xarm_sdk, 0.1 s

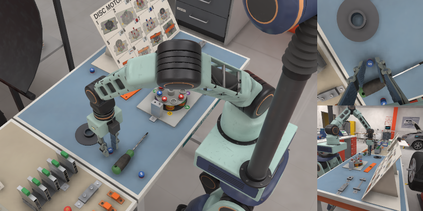R 383 235 28, 0 0 -100, -15 -99 0, 30. Base. Camera -149 731 1039, 37 -55 -75, -82 -57 1
arm.set_servo_cartesian([383.1, 235.1, 28.3, 179.8, 0.1, -8.5])
arm.set_gripper_position(182)
base.move(0.0, 0.0, 0.0)

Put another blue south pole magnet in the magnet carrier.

arm.set_servo_cartesian([383.1, 235.2, 28.2, 179.9, 0.0, -8.6])
arm.set_gripper_position(65)
base.move(-0.1, -0.2, 0.0)
